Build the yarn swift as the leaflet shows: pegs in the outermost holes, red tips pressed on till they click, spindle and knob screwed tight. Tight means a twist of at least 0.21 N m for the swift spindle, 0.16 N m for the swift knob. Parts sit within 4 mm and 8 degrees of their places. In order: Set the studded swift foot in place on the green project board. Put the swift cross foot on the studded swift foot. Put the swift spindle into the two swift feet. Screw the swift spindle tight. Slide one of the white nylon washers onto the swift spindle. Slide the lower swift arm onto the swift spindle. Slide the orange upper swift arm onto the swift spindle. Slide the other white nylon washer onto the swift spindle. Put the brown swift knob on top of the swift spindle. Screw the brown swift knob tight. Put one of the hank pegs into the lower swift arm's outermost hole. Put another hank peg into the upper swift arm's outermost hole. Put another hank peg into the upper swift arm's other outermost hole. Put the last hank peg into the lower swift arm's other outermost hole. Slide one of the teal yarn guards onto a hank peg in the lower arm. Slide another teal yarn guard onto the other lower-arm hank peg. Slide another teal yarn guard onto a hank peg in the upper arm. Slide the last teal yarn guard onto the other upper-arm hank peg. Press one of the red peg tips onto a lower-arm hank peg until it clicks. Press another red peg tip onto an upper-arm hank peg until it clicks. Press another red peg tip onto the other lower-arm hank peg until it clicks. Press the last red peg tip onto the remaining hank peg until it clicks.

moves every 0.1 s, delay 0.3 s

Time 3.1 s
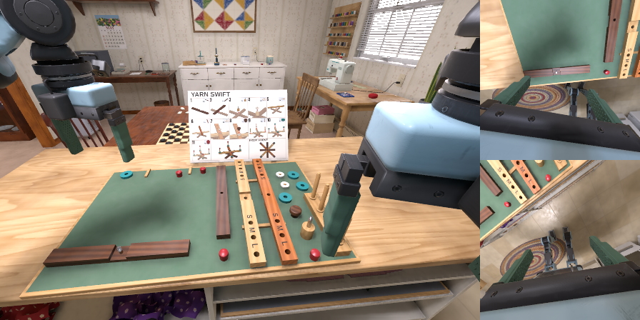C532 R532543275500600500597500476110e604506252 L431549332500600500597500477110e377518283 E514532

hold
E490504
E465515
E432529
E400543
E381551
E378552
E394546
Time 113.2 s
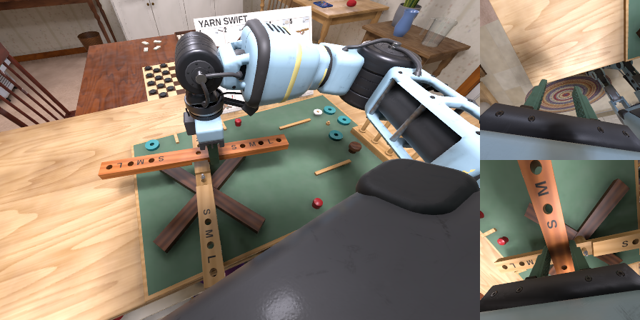C552 R481591326500600500521500402035e558545335 L384563248500600500599500485050e369530177 E470551

R506501477
R505502482499500500500
R503504488
R501506494
R500507498
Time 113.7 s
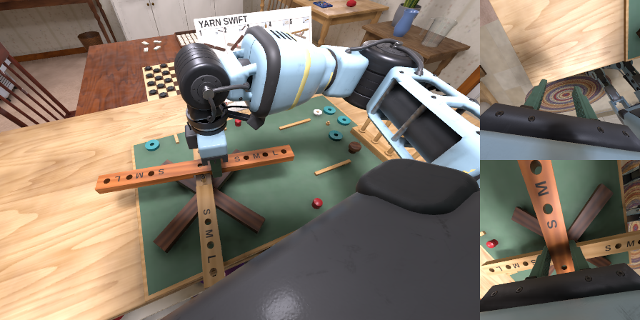C552 R484592316500600500521500402035e559546335 L384563248500600500599500485050e369530177 E470551

R500504500
hold
hold
hold
hold
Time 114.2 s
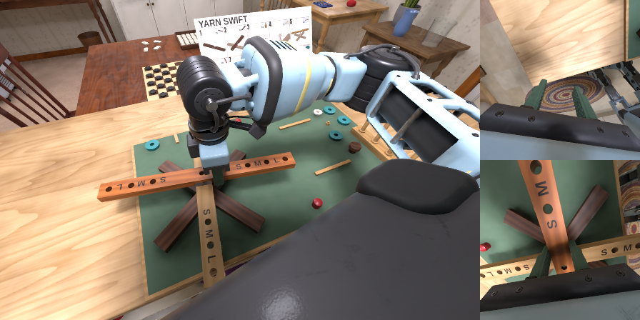C552 R484595314500600499521499402035e559547335 L384563248500600500599500485050e369530176 E470551

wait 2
R499500500
R499501500
R500503500
R500504500
R500505500
R500505500
R500505500
R500499500
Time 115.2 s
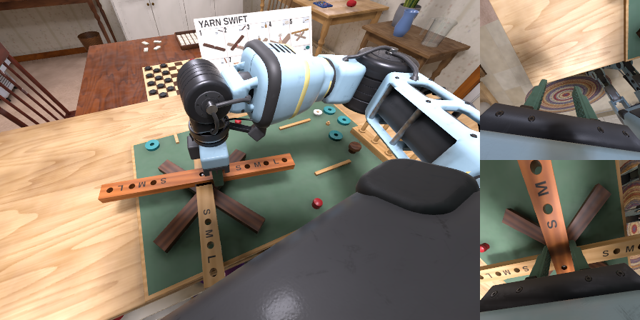C552 R484597314500600499521499402035e559548335 L384563248500600500599500485050e369530176 E470551

hold
hold
hold
hold
hold
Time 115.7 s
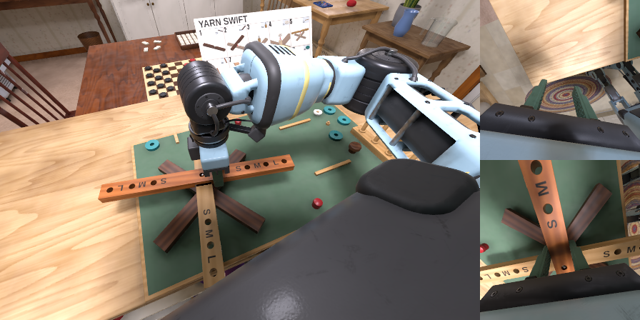C552 R484597314500600499521499402035e559548334 L384564248500600500599500485050e369530177 E470551

R500500500
R501501500
hold
R502501499
R501501499
R500501500
R499501500
hold
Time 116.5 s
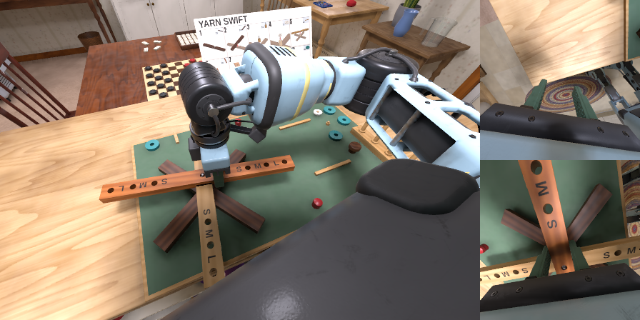C552 R485597314500600500520500402035e559548334 L384563248500600500599500485050e369530176 E470551

R498501501
hold
R498501501
R497501501
hold
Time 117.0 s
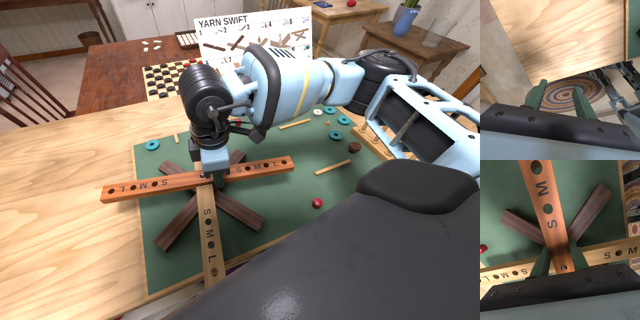C552 R484598314500600499521499402035e559549334 L384563248500600500599500485050e368530177 E470551

R499501500
R500501500
hold
R501501499
hold
hold
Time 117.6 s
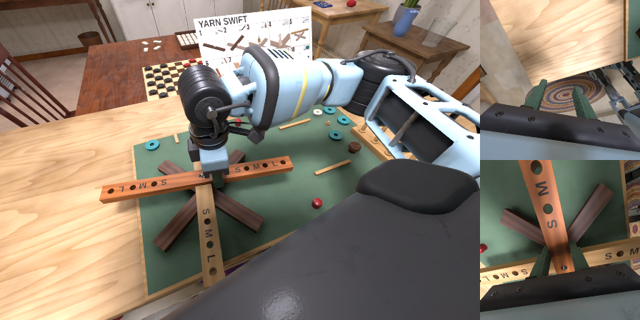C552 R484598314500600499521500402035e559549334 L384563248500600500599500485050e369530177 E470551

R500499500
hold
R500500500
R500503500
R500505500
R500505500
hold
